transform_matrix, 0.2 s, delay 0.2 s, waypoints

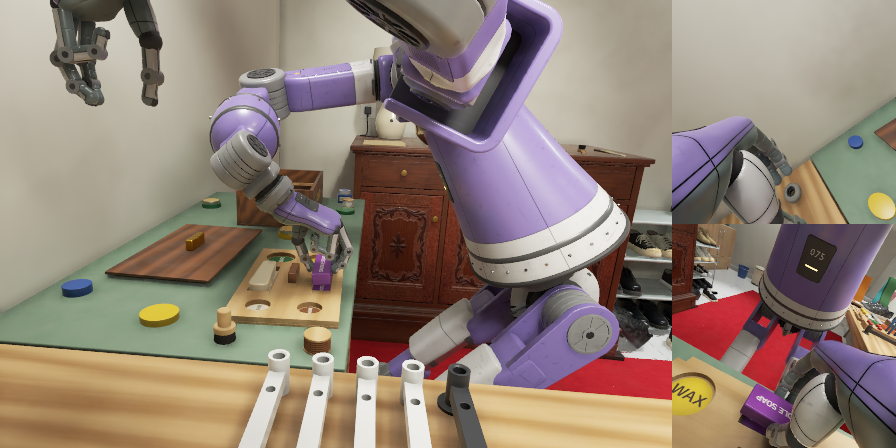R 238 57 802, -10 -18 -98, -99 -3 11, 25, tips 15 27 124, 24 67 125, 7 67 125, -10 42 56. L 441 297 1072, 0 0 -100, -100 2 0, 45, tips 15 -9 125, 21 -71 127, 4 -67 126, -10 -40 66. Base. Camera 170 769 1072, 6 -96 -27, -100 -8 4
right matrix: 0.048 -0.994 -0.098 0.238 -0.983 -0.030 -0.182 0.057 0.178 0.105 -0.978 0.802; gripper: 0.025; thumb: 0.015 0.027 0.124; index: 0.024 0.067 0.125; middle: 0.007 0.067 0.125; ring: -0.010 0.042 0.056
left matrix: -0.023 -1.000 -0.004 0.441 -1.000 0.023 0.000 0.297 0.000 0.004 -1.000 1.072; gripper: 0.045; thumb: 0.015 -0.009 0.125; index: 0.021 -0.071 0.127; middle: 0.004 -0.067 0.126; ring: -0.010 -0.040 0.066
base: 0.000 0.000 0.000

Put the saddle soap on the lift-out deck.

right matrix: 0.073 -0.993 -0.093 0.238 -0.977 -0.053 -0.207 0.060 0.200 0.106 -0.974 0.794; gripper: 0.011; thumb: 0.016 0.042 0.120; index: 0.023 0.061 0.123; middle: 0.006 0.059 0.122
left matrix: -0.024 -1.000 -0.004 0.441 -1.000 0.024 -0.001 0.298 0.001 0.004 -1.000 1.072; gripper: 0.044; thumb: 0.015 -0.009 0.124
